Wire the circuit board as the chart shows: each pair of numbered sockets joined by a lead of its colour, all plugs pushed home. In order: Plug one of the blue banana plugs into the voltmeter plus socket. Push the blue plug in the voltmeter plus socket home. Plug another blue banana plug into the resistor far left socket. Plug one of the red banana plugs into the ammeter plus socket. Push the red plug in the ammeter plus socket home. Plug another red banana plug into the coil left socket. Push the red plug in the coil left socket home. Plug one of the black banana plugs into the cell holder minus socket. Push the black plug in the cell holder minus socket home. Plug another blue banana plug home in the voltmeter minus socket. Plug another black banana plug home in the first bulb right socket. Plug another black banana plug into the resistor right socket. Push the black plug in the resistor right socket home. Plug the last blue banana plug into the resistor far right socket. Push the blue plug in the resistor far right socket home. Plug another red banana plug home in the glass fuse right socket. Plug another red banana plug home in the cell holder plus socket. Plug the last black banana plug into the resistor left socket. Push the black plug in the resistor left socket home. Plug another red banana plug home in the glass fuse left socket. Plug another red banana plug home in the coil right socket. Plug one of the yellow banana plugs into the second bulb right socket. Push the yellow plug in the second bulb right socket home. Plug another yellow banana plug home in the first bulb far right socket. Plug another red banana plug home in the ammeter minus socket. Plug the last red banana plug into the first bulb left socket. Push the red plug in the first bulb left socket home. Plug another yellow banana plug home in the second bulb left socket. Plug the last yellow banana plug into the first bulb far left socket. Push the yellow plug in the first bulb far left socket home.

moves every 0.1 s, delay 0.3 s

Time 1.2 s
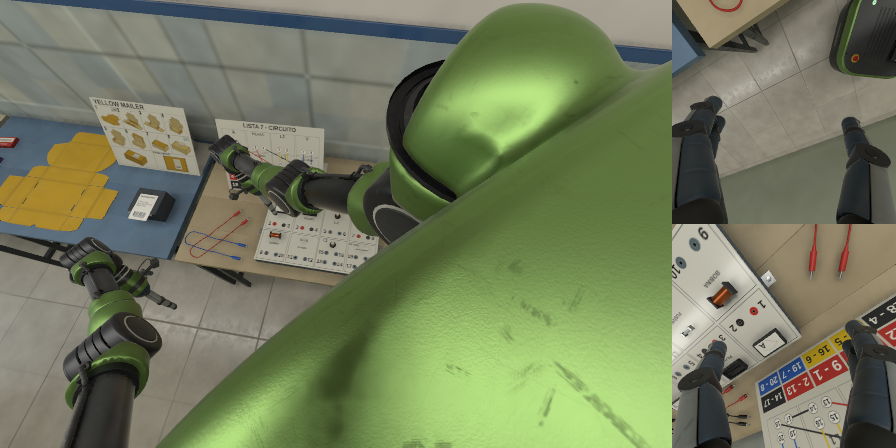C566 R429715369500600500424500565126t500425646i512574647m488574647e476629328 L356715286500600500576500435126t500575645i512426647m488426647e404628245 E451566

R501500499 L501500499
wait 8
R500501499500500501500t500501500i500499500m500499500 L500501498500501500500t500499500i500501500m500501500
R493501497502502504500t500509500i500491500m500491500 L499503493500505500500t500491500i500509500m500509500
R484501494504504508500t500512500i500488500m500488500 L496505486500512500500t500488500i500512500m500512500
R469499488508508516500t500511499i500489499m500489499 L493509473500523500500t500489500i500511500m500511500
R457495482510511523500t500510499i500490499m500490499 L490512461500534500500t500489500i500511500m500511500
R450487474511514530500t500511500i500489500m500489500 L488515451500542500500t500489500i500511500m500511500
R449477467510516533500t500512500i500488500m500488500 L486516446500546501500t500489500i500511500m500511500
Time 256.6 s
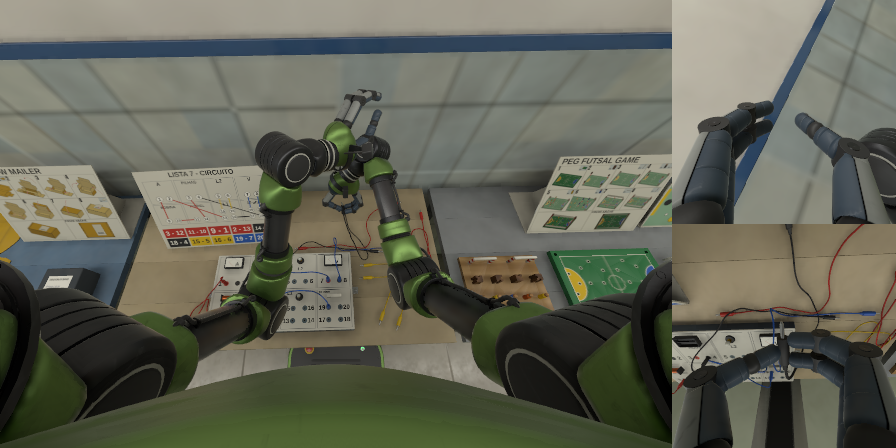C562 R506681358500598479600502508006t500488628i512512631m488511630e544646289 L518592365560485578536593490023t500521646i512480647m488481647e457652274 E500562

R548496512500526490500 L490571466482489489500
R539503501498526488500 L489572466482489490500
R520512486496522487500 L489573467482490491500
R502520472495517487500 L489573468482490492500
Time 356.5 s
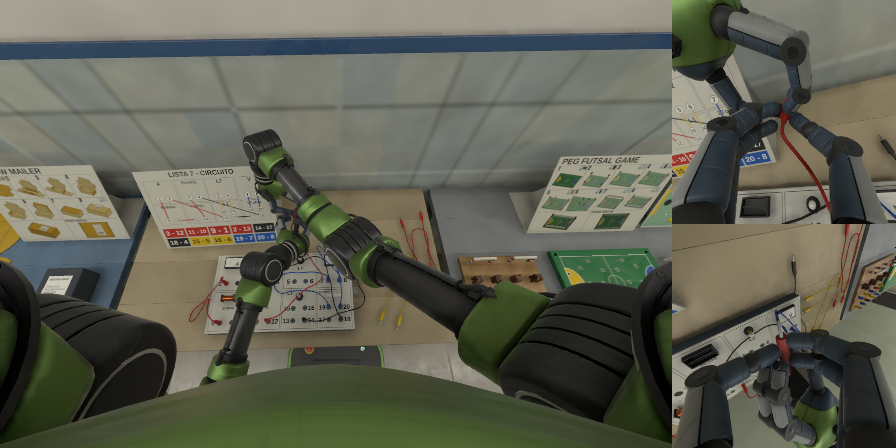C562 R469675351553580471583445499006t500488629i512511630m488512630e509625301 L467674347488541590593536496010t500514645i512487647m488487646e437651214 E500562

Rt500499500i500501500m500501500 Lt500493497i500510496m500502499
Rt500498500i500502500m500503501 Lt500498499i500509497m500496502
Rt500497499i500504499m500504500 Lt500499500i500509497m500495502
Rt500496499i500505500m500505500 Li500508497
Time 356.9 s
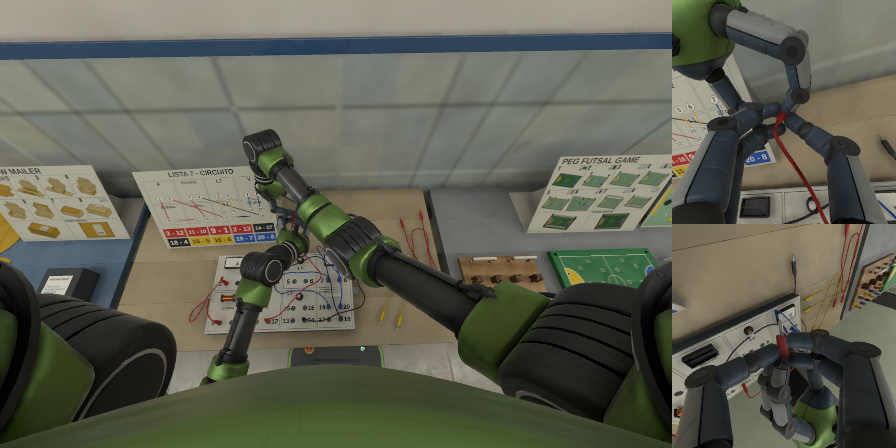C562 R469675351553580471583445499006t500488629i512511630m488511630e509624301 L467674347488541590593536496000t500509643i512488646m488495643e437651214 E500562

Rt500494500i500506500m500505500 Lt500497499
Rm500504500 Lt500496499i500507498
hold
Rt500499500
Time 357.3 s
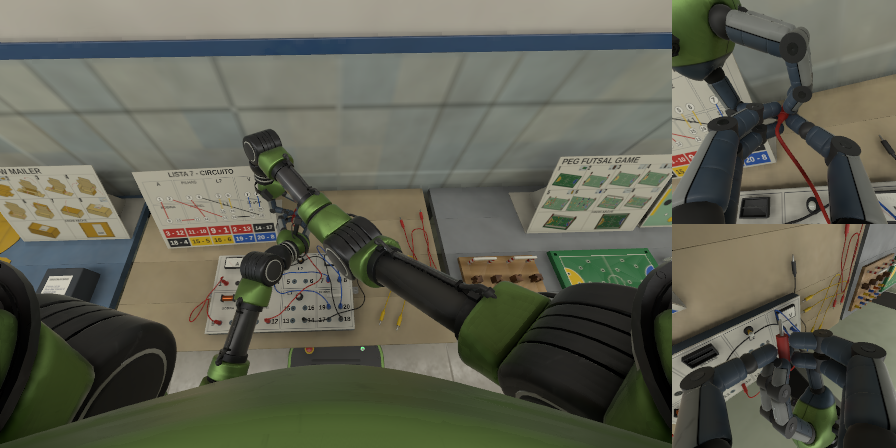C562 R469675351553580471583445499013t500484629i512514630m488515630e509625301 L467674347488541590593536496003t500511644i512489646m488493644e437651214 E500562

Lt500494498i500508497m500501500
R499499500 L500500498t500490496i500511496m500504499
R498496502 L500500496i500512495m500505498
R494491505 L499499493500500501500t500490496i500513495
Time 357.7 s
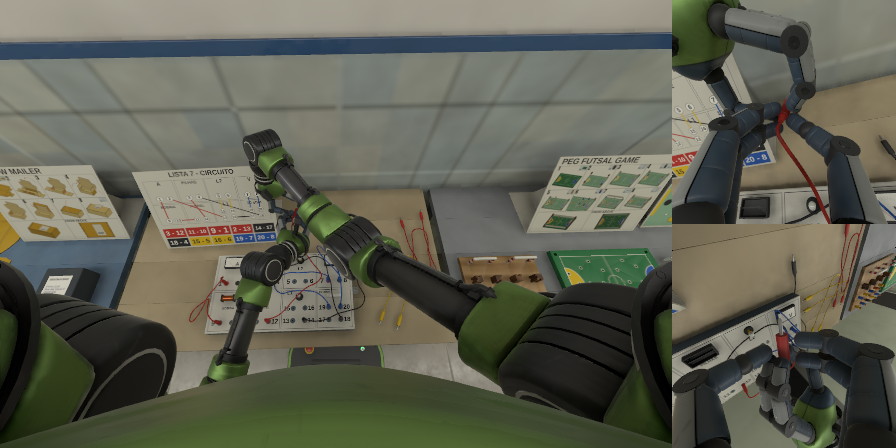C562 R469675351553580471583445499022t500480629i512518630m488519630e509625301 L467674347488541590593536496003t500511644i512489647m488493644e437651214 E500562

R492487508t500504500i500497500m500497500 L497499490500501503500i500514494m500503499
R491486509t500502499i500499500m500499500 L493500489500504509500
R493489507t500503500i500498500m500497500 L487501490501507516500
R496494505t500501500m500499500 L481502493500511525500
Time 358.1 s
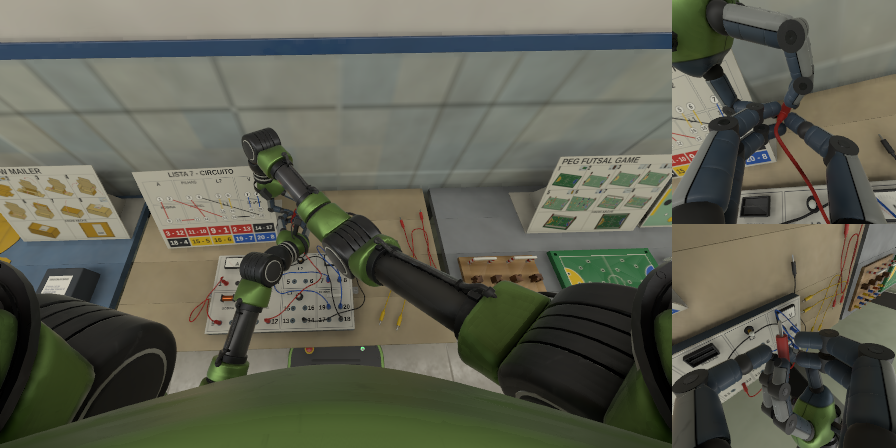C562 R468674352553580471583445499022t500480629i512518630m488519630e509623302 L467674346488541590593536496000t500509644i512488647m488497643e437651213 E500562

R502500502501500502500t500504498i500497499m500497499 L474504495500515533500
R513511501503499505500t500501500i500499500m500499500 L470506496498518539500
R525522501504498508500t500503499i500498499m500498499 L466508496497521541500t500490495i500516493m500502499
R540535501506498512500t500499502i500500501m500500501 L465508495495523542500t500487493i500518492m500504498
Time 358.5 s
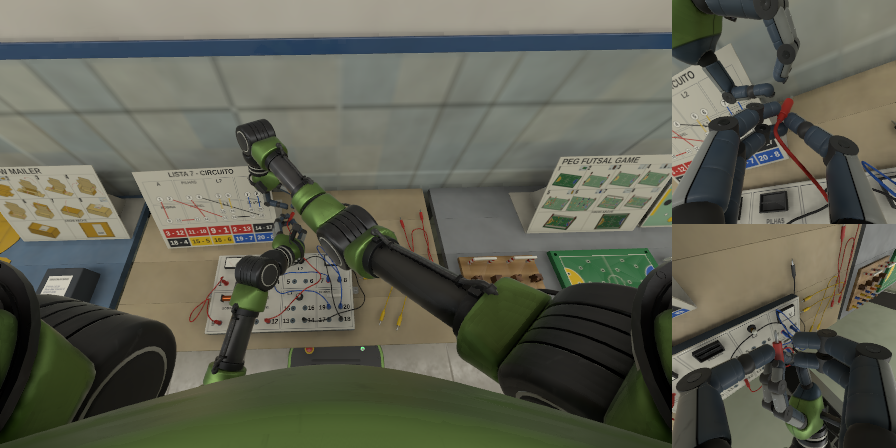C562 R465670355553580471583445499017t500483629i512516630m488516630e506619305 L464674343488539591586549490000t500509644i512488647m488498643e437650210 E500562

R551546502508497516500t500499501 L463509494492524541500t500484492i500520491m500506498
R559554502509497518500i500501501 L462510493490525540500t500482490i500523489m500508496
R562557502510496520500 L461511491487526538500t500480489i500525488m500509496
R564558502510496520500 L460513488484527536500t500476485m500510494
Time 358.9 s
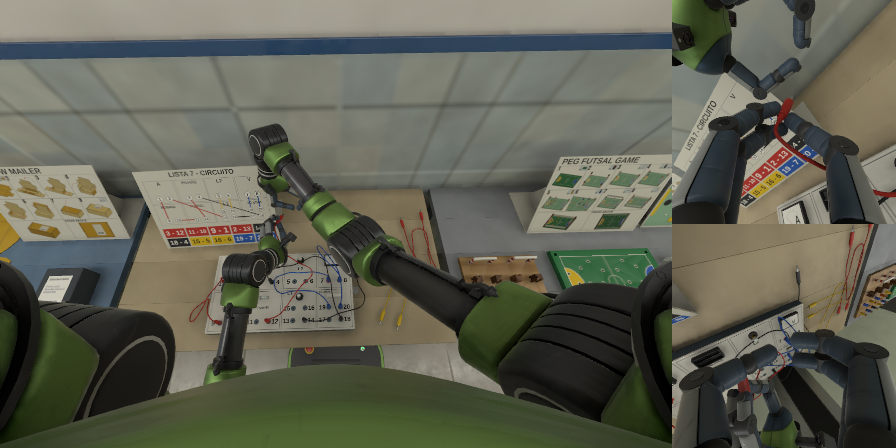C562 R469674355548584474586450499013t500485628i512515630m488515630e513627301 L455675342491537593558577475000t500509644i512488647m488498642e443650210 E500562

R564558502510496520500 L459516483481528534500
R563557502510497520500 L460520476478529531500t500477486m500509495
R560555502510497519500 L464523468475530528500
R551547501508497516500 L476526460473532524500
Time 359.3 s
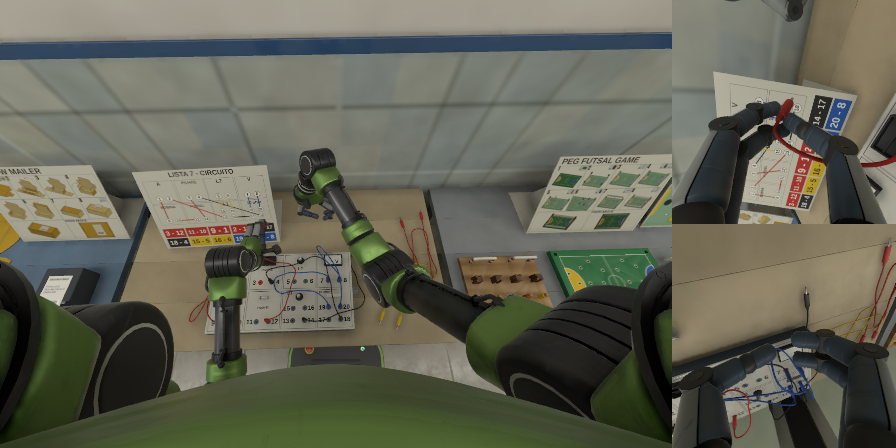C562 R490694357528595486596472498015t500484629i512515631m488515631e532644289 L441679340502547588503588453000t500507643i512488647m488501641e448652214 E500562

R539537501507498512500 L489528454472533520500
R524523500504499508500 L502530451474533515500
R513512500 L511530452476530511500
L514528459481524506500
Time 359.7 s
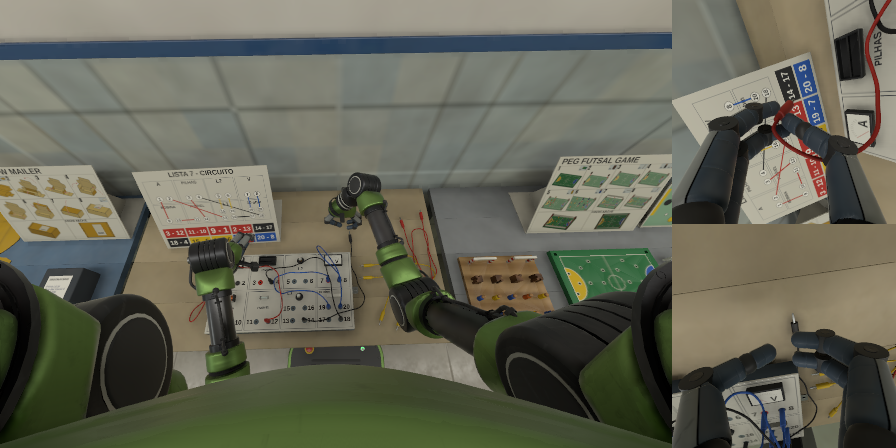C562 R509712358507600496600493500015t500484629i512516631m488515631e546652278 L429687330511570571458568440000t500506642i512487647m488501641e451653219 E500562

L512524469485517504500t500480488i500525488m500507496
L508517481t500485493i500520491m500503499
L504510490495504501500t500491496i500516494m500499501
Lt500492497i500514494m500498501
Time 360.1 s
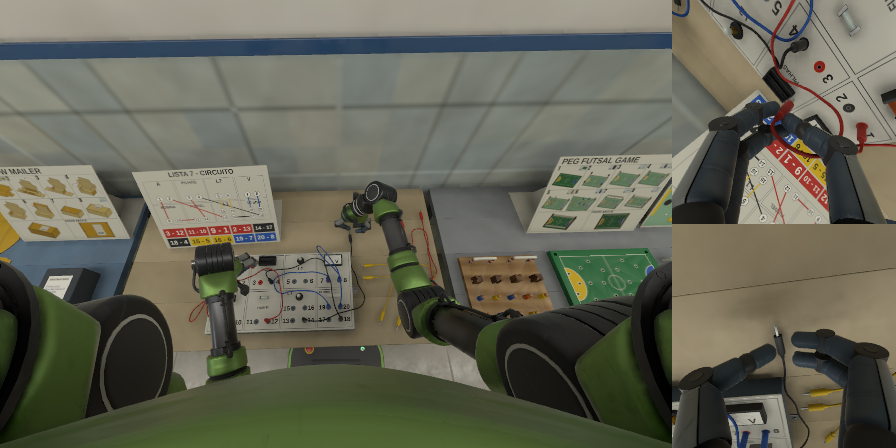C562 R515717359500600500600500501015t500484629i512516631m488515631e549653275 L431696314519588544430544444000t500506642i512487647m488501641e451652216 E500562

L501502498i500515494
hold
hold
R499504497500498500500 L501502498499500499500
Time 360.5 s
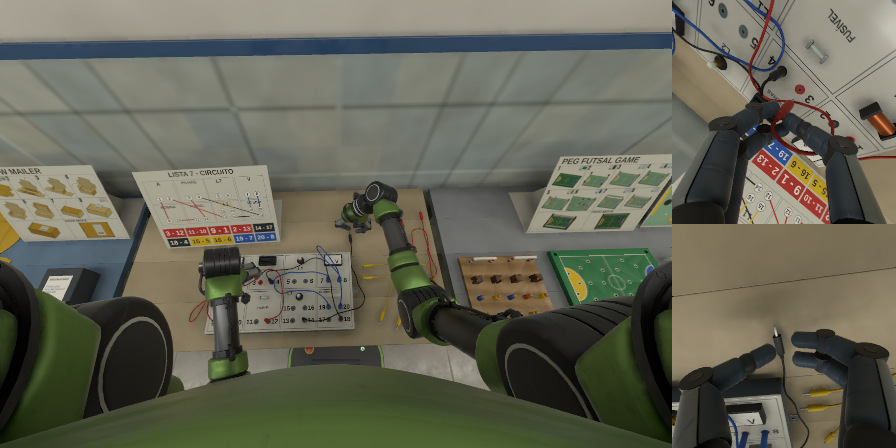C562 R515717359500600500600500501015t500484629i512516631m488515631e549653275 L433701309521591535425538446000t500507643i512487648m488499642e450652215 E500562

R497507493501496500500 L502504496499500498500
R496513489501494500500 L502508495498500497500
R495518486501493500500 L503511494498500497500
R495522488500494500500 L502513496
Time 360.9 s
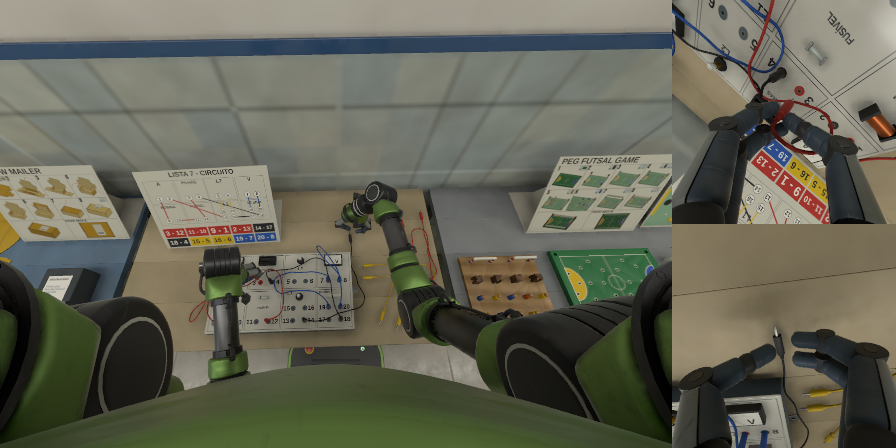C562 R515718359500600500600500502015t500484629i512516631m488515631e549653275 L434701309522591534425538446000t500507643i512487648m488499642e450652215 E500562

R496523491 L501512498
R498522494 L499510501
R499519497500499500500t500504500i500496500m500496500 L498507502
R500515499t500505500i500495500m500495500 L498505502
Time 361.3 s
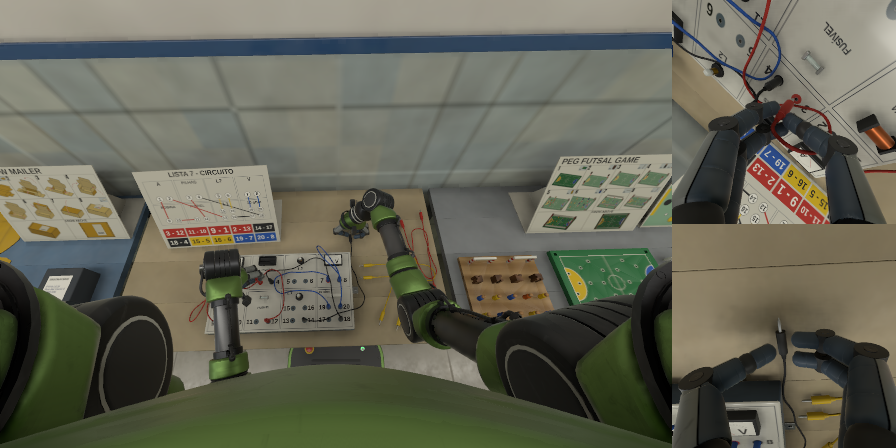C562 R513723355500600501600500509015t500484629i512516631m488515631e549653273 L434704308524591533426539445000t500507643i512487648m488499642e451652215 E500562

R500511499t500505500i500495500m500495500 L499505501
Rt500499501i500499500m500499500 L499506500
R502509499t500501500i500498499m500498499 L500507501
R502506499t500503498i500497498m500496498 L500506501
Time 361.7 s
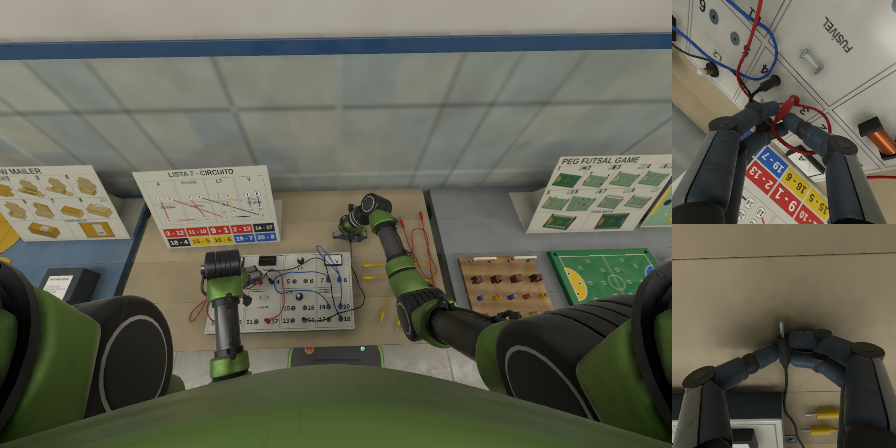C562 R513728354500600501599500510008t500487628i512513631m488512631e549653274 L434706309525591533426539445000t500507643i512487648m488499642e451652216 E500562

R502502499t500505498i500496498m500495498 Lt500490495i500516493m500502499
R502492498 L500505500t500487494i500519492m500504498
R502480498 Lt500485492i500521490m500506497
R503466495498503499500 Lt500484491i500524489m500508496
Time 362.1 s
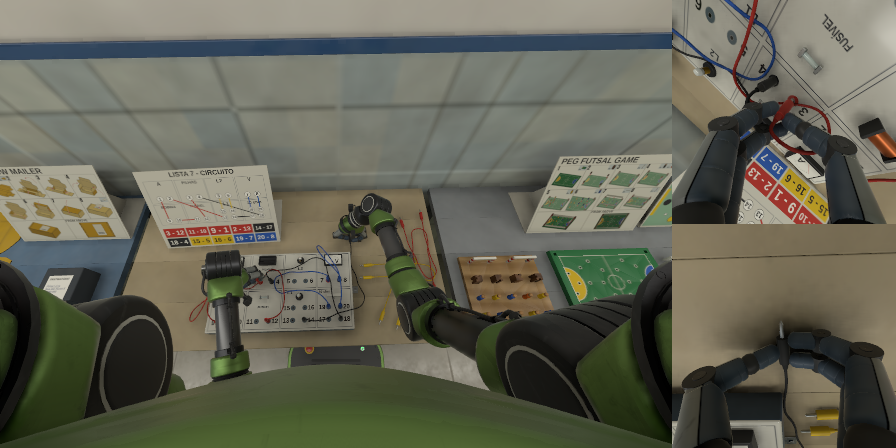C562 R513728355500600501599500510008t500487627i512512630m488512630e549653274 L434707309525591533426539446000t500506643i512486648m488498643e451652216 E500562

R505459491496507498500 Lt500482489i500527488m500510495
R510456482492514497500 Lt500480488i500529486m500512494
R515457474488521495500 Lt500480488
R520459466484527494500
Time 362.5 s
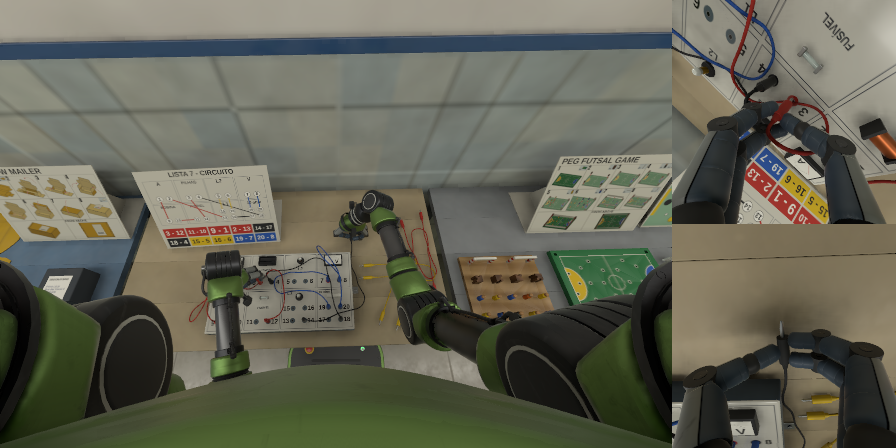C562 R513721353501600500600500509007t500488628i512512630m488511630e549654272 L433708309525591533426539445000t500504642i512486648m488499642e451652216 E500562

R523460463482530493500
R525461460481532493500
R525461460480533492500
R525462459480533492500 Lt500482490i500527487m500509496
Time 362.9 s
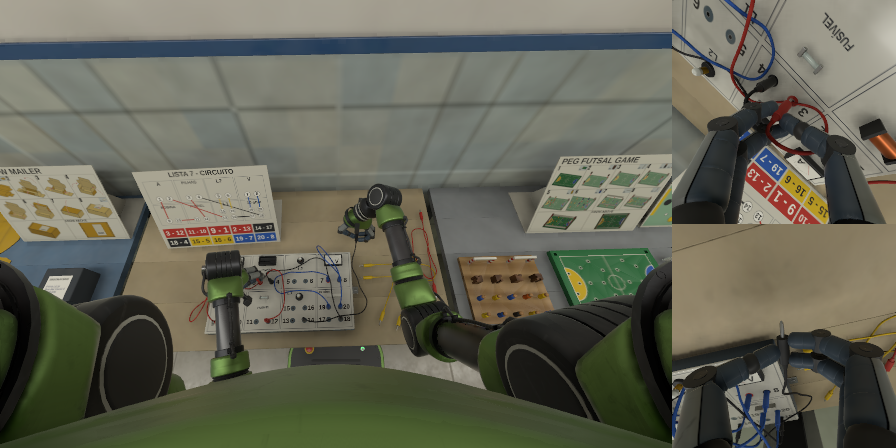C562 R518707345504599486599494486007t500488628i512512630m488511630e551655267 L434708309525591533426539445000t500503641i512485648m488500642e451652216 E500562

R525464461480532492500 Lt500488494i500522490m500505498
R522469465483527493500 Lt500493497i500518493m500501500
R518475472486522495500 Lt500494497i500517493m500500501
R512483481491515496500 Lt500493497m500501500
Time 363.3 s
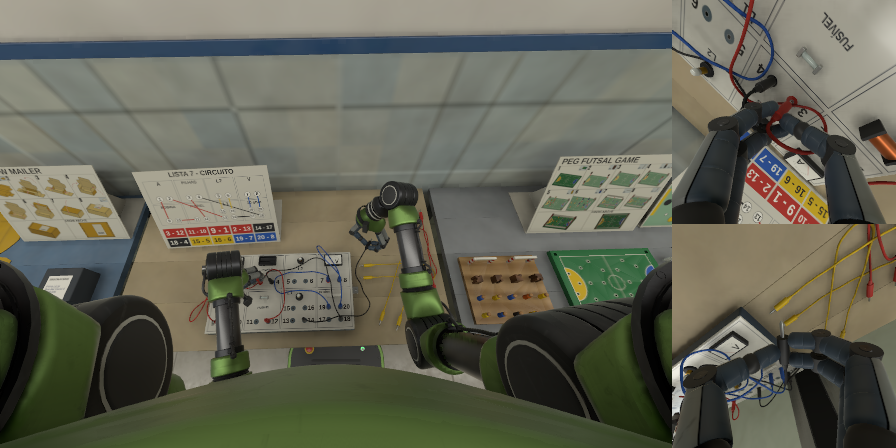C562 R527694331502593464587480454007t500488628i512512630m488511630e553656260 L434708309524591532426539445000t500504642i512486648m488500642e451652216 E500562

R507491490494508498500
R503496495
hold
Lt500491496i500518492
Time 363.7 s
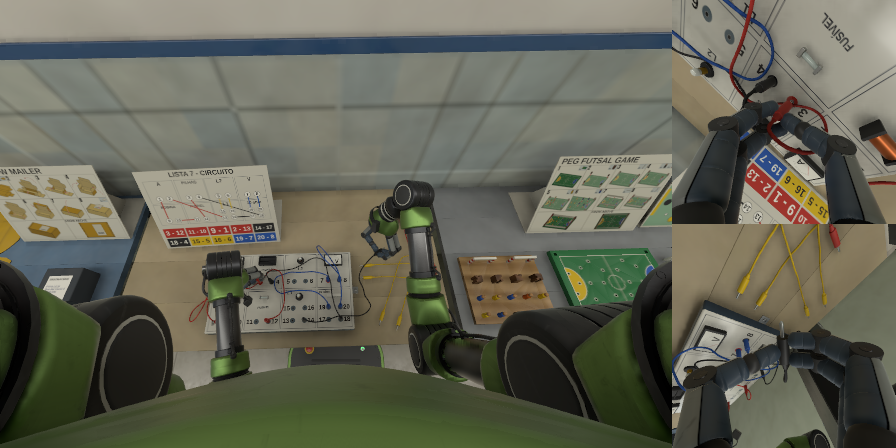C562 R532686322497587451572468439007t500488628i512512630m488511630e554657257 L434708309524591533426539445000t500505642i512485649m488498643e451652216 E500562

Lt500492497i500517493
hold
hold
hold
Lt500491496i500519493m500503499
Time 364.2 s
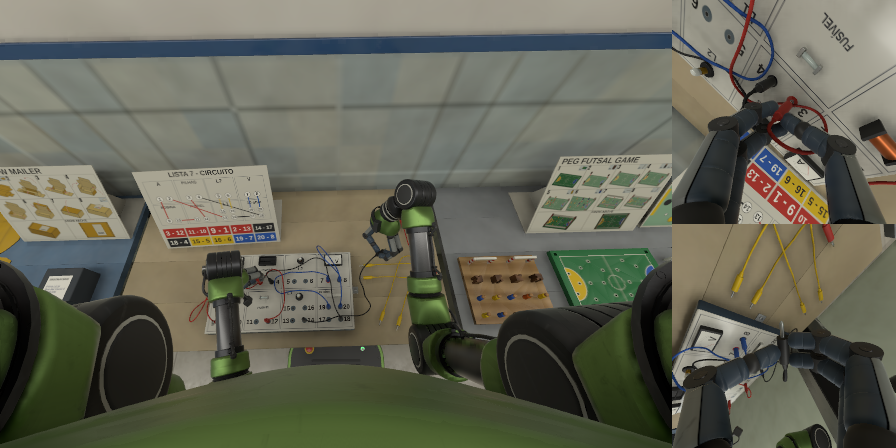C562 R533685322497586449571466438007t500488628i512512630m488511630e554657257 L434708309524591533426539445000t500505642i512485648m488498643e451652216 E500562

L500502500t500488494i500521491m500505497
Lt500485492i500523489m500507496
Lt500490496i500519492m500503499
Lt500492497i500518493m500501500
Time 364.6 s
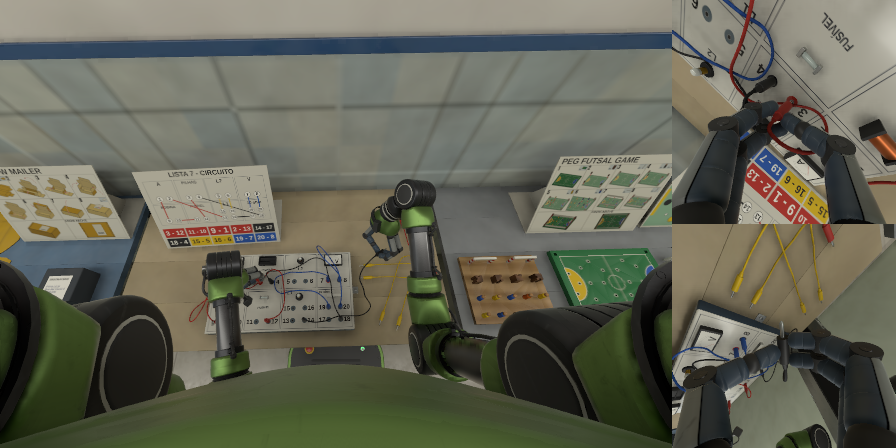C562 R533685322497586449571466438007t500488628i512512630m488511630e554657257 L434708309524591533426539445000t500505643i512485649m488498643e451652216 E500562

hold
Lm500502499
hold
L501501500
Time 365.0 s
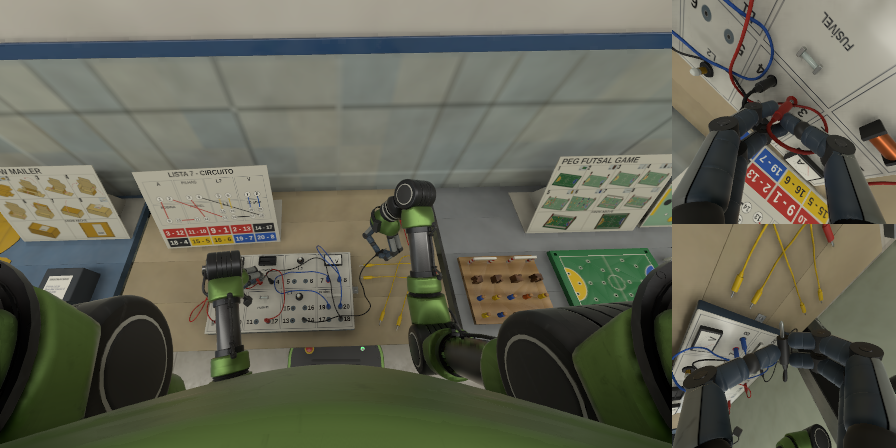C562 R533685322497586449571466438007t500488628i512512630m488511630e554657257 L433708309524591533426539445000t500505643i512485649m488499643e451652216 E500562

L501500500
L501498500
L500497500
L499497501
L497499502499500500500
L495500504
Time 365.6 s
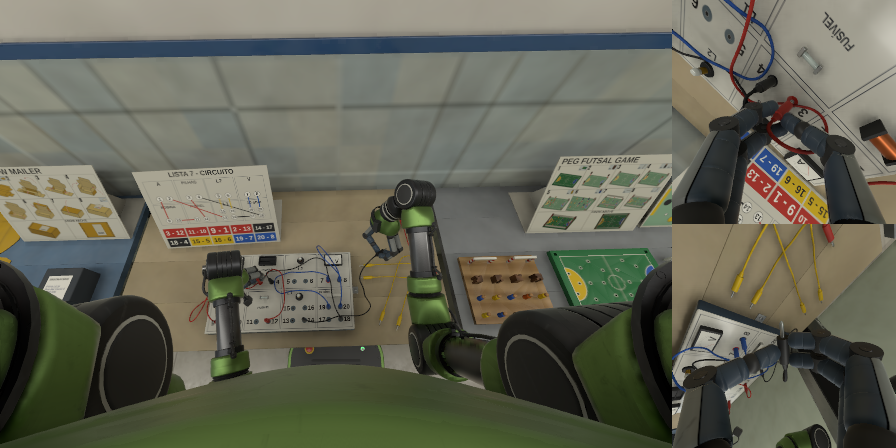C562 R533685322497586449571466438007t500488628i512512630m488511630e554657257 L434708309524591532426539445000t500505643i512485649m488498643e451652216 E500562

L492501506
L491501508
L490501508
L491501508
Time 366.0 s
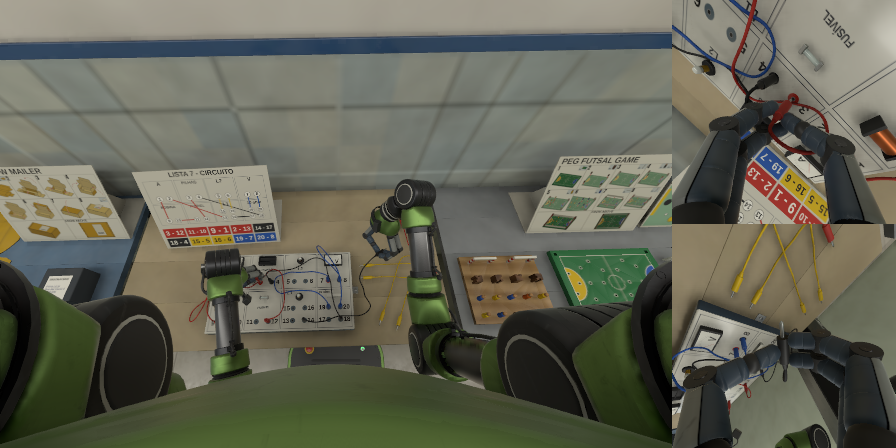C562 R533685322497586449571466438007t500488628i512512630m488511630e554657257 L433707309524592532426539445000t500505643i512486649m488499643e451652217 E500562

L492501507
hold
L499500500
L504499496
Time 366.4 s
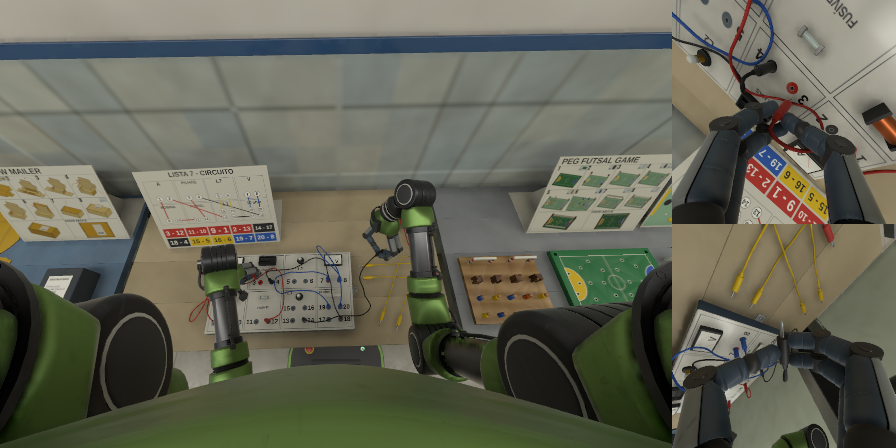C562 R533685322497586449571466438007t500488628i512512630m488511630e554657257 L430707312524592532426539445000t500505643i512486649m488499643e451654221 E500562

L508499492
L510499490
L511500489
L510500490
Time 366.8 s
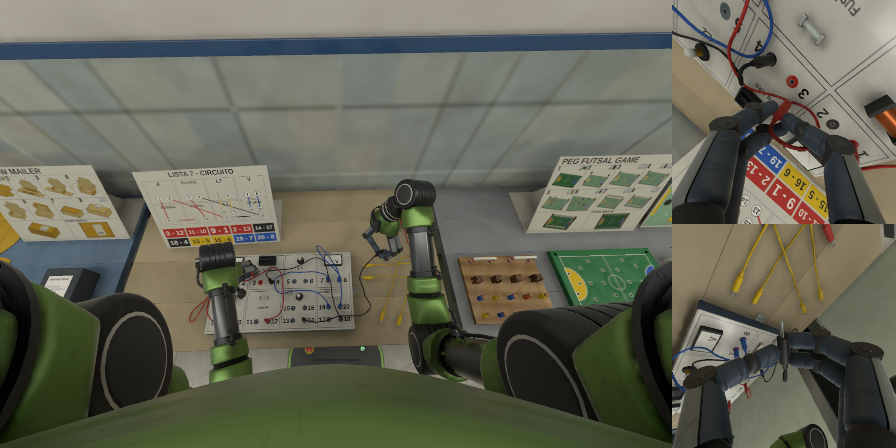C562 R533685322497586449571466438007t500488628i512512630m488511630e554657257 L429707313524592532426539445000t500505643i512486649m488499643e451654222 E500562

L508501492
L505502495
L503503498
L501505499
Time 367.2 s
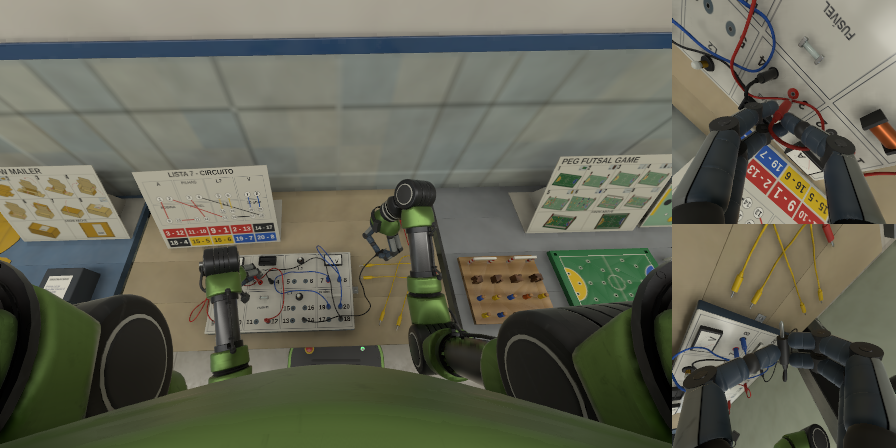C562 R533685322497586449571466438007t500488628i512512630m488511630e554657257 L432707310524592532426539445000t500505643i512486649m488499643e451653218 E500562

L501505499
L500505499
Lt500488494i500521491m500505498
Lt500486493i500523490m500507497
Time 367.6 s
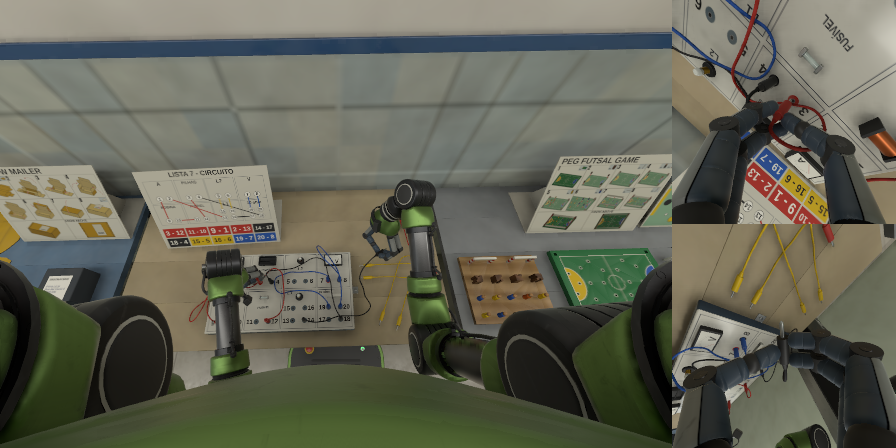C562 R533685322497586449571466438007t500488628i512512630m488511630e554657257 L434707309524592532426539445000t500505643i512486649m488499643e451652216 E500562

Lt500484490i500526488m500509495
Lt500481489i500528487m500511494
Lt500479487i500530485m500513493
L500504499500500500500t500479486i500531484
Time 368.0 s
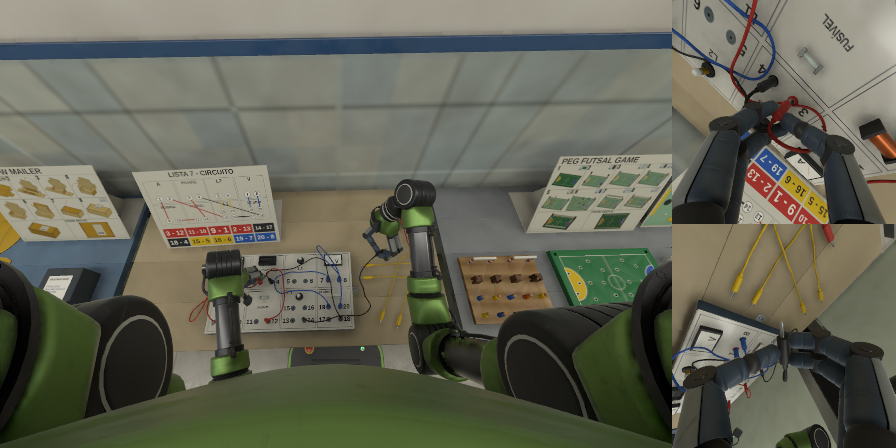C562 R533685322497586449571466438007t500488628i512512630m488511630e554657257 L434708309524592532426539445000t500504643i512485649m488499643e451652216 E500562

hold
Lt500479487m500512493
L500503499
L500502500
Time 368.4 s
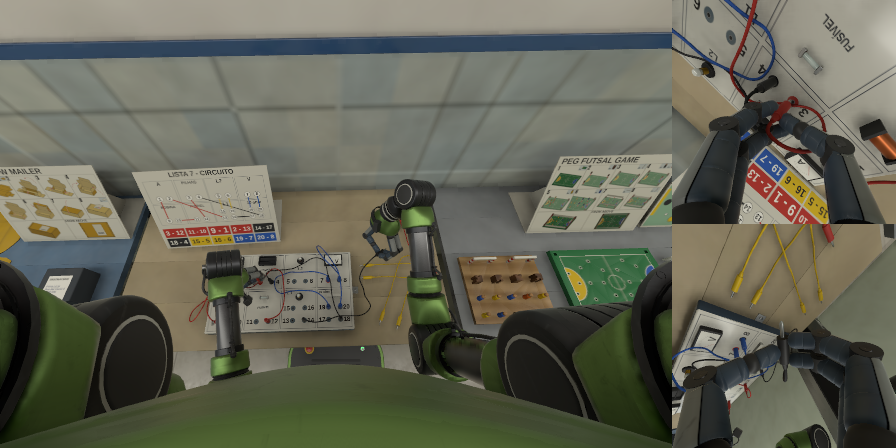C562 R533685322497586449571466438007t500488628i512512630m488511630e554657257 L434708309525591532426539445000t500503642i512485649m488500642e451652216 E500562

L500501500
Rt500505497i500497499m500495497 L499499500500502500500
L498498500500505500500
L497498502500510500500t500481488i500529485m500510494
L496499503501514501500t500486493i500525489m500506497
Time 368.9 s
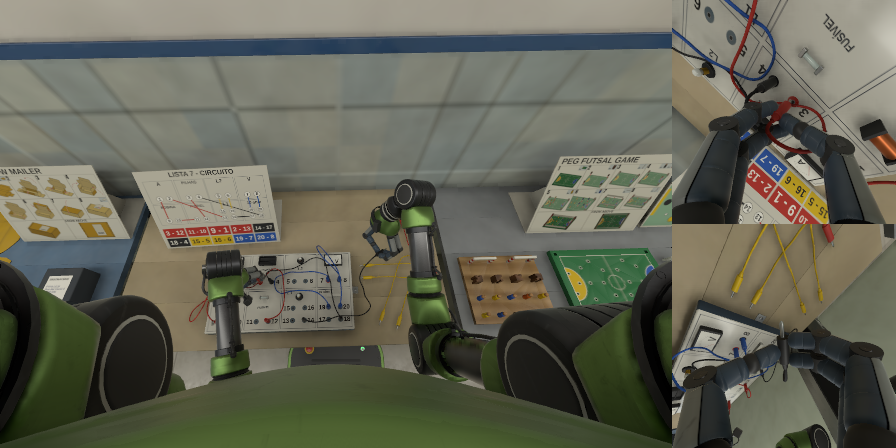C562 R533685322497586449571466438007t500488628i512512630m488511630e554657257 L434708309525591532426539445000t500503642i512485649m488500642e451652216 E500562

L496500504501518501500t500492497i500520492m500502500
L496501504501520501500t500493497i500519492m500501500
L497502503501522500500
L498502502501522500500t500491496
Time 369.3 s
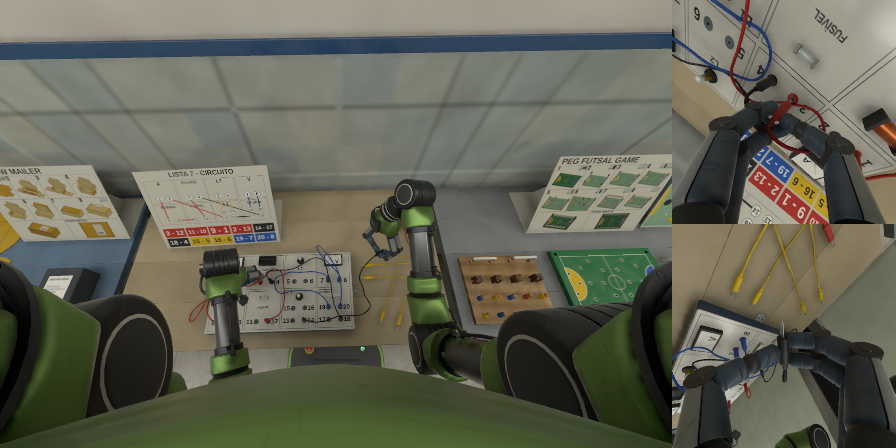C562 R533685322497586449571466438007t500488628i512512630m488511630e554657257 L433707309528591529420539454000t500504642i512485649m488500643e452652217 E500562

L500502501501520500500
L501501500500516501500
L502501498500511501500
L503501498500507500500
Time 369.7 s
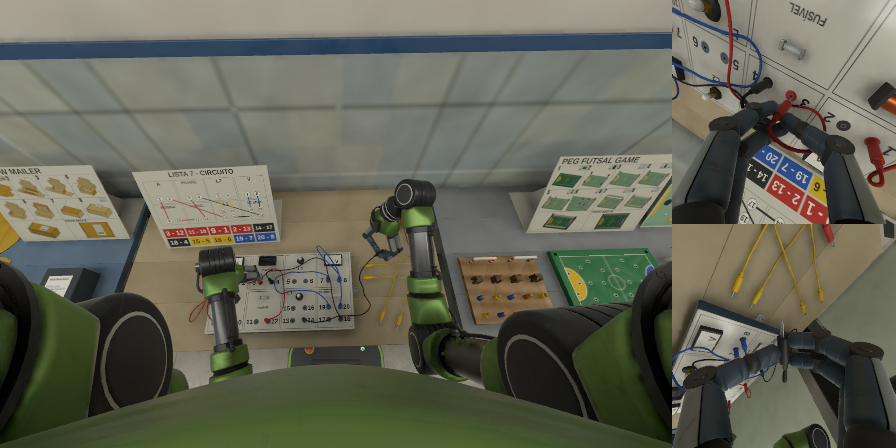C562 R533685322497586449571466438007t500488628i512512630m488511630e554657257 L432707310534591523412539475000t500505643i512485649m488499644e452653219 E500562

hold
L502501498
hold
hold
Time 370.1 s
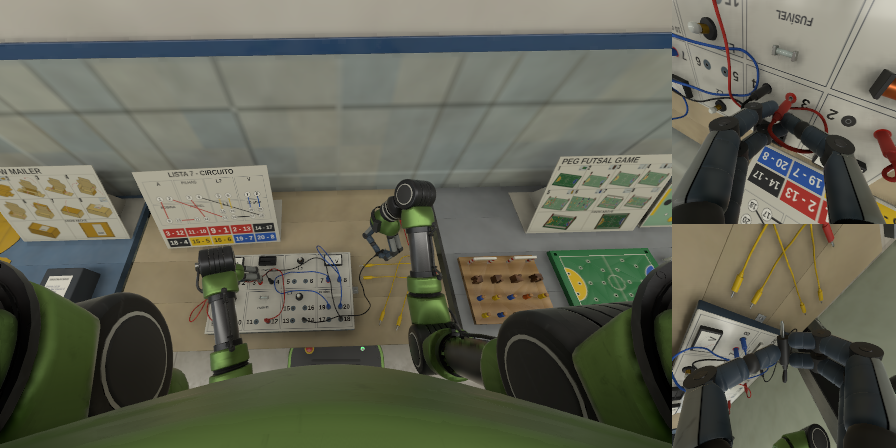C562 R533685322497586449571466438007t500488628i512512630m488511630e554657257 L433707310536591518409539486000t500505643i512485649m488499644e452653220 E500562

hold
L500500500500500501500
L501500500500500502500
L501502500499500503500
L501504500499500503500
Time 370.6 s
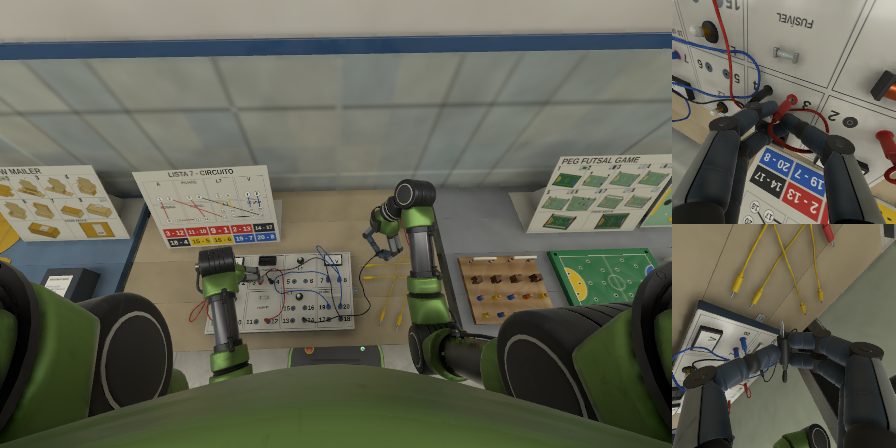C562 R533685322497586449571466438007t500488628i512512630m488511630e554657257 L433707310537591518409539487000t500505643i512485649m488499644e452653219 E500562

L501508500
L500511499
L499513499
L498515498t500489494i500521491m500505497
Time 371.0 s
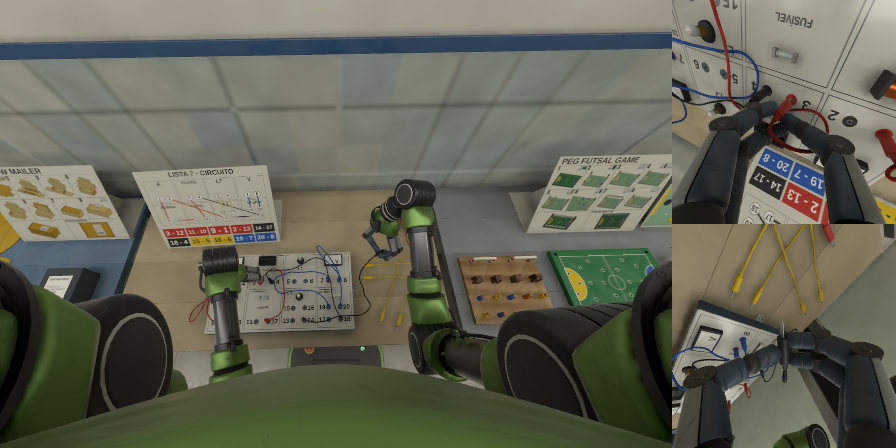C562 R533685322497586449571466438007t500488628i512512630m488511630e554657257 L433708310534592517408536487000t500505643i512485649m488499644e451653219 E500562

L498513499t500486492i500524489m500507496
L499512499t500484491i500526488m500509495
Lt500483490i500529486m500511494
L500507499t500481489i500531485m500513493
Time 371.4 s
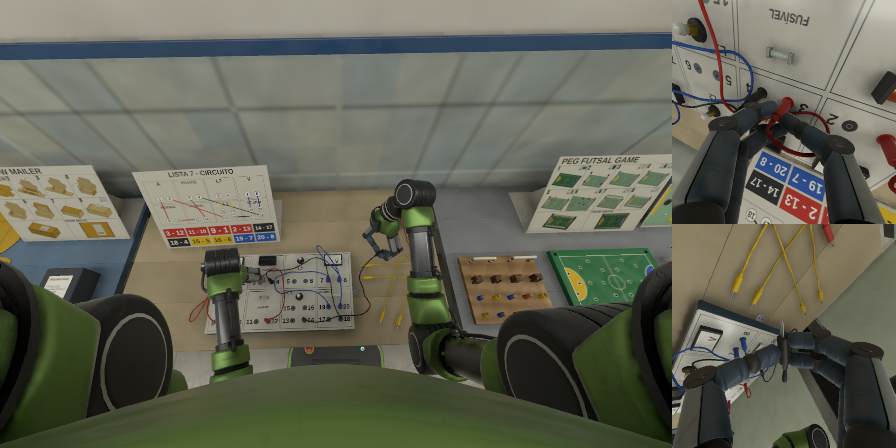C562 R533685322497586449571466438007t500488628i512512630m488511630e554657257 L433711310534593517408536487000t500503642i512485649m488499643e451653219 E500562

Lt500480488i500533484m500514492
hold
Lt500481488
hold
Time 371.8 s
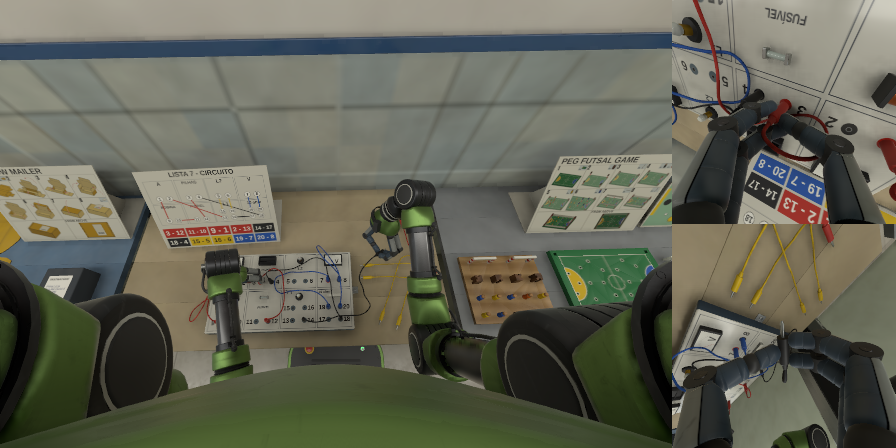C562 R533685322497586449571466438007t500488628i512512630m488511630e554657257 L433712310534592517408536487000t500501641i512484649m488500643e451653220 E500562

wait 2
L499506499
hold
L499507499
hold
L500506500500500501500
L500506500
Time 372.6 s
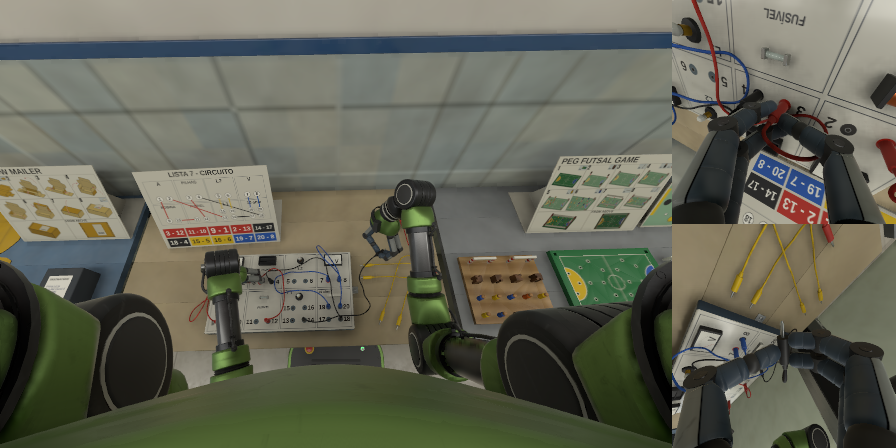C562 R533685322497586449571466438007t500488628i512512630m488511630e554657257 L432712310534592517408536487000t500501641i512484649m488500643e451653219 E500562

hold
L499506500
L499507499
hold
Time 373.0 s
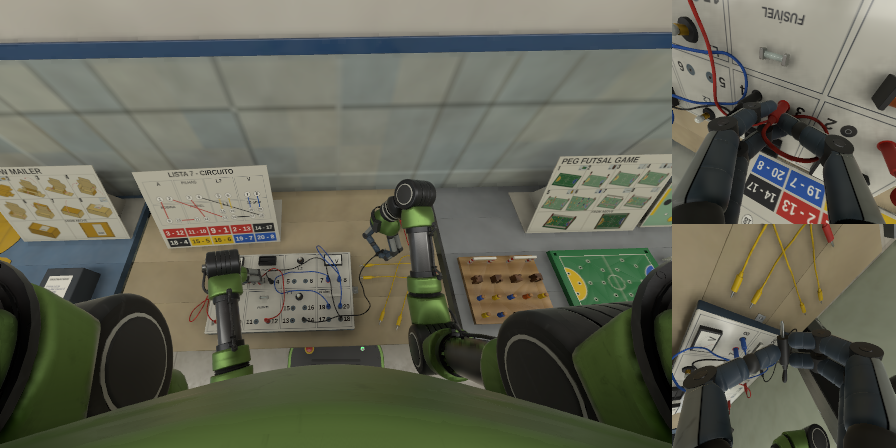C562 R533685322497586449571466438007t500488628i512512630m488511630e554657257 L432713310534593517408536487000t500501641i512484649m488500643e451653220 E500562

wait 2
L500505499t500484491i500530486m500510494
L500504499t500497498i500518492m500500499
L500502499t500512504i500504496m500487503
L500501499t500517505i500499498m500484504
Lt500518505i500499498
L499499500t500509502
